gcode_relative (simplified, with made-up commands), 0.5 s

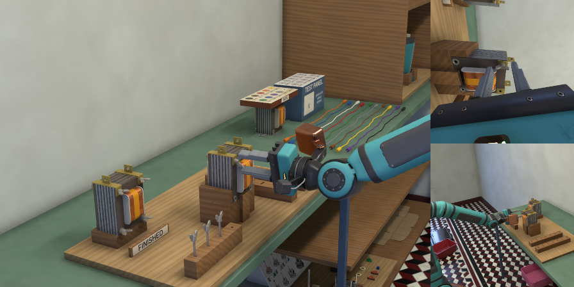R 716 182 182, 99 15 0, -4 29 96, 34. Base. Camera -61 1214 653, 61 -73 -31, -77 -64 -3

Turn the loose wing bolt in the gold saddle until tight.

G91 G1 X0.0 Y0.3 Z0.1 A-59.7 B-7.7 C4.2 S34.3
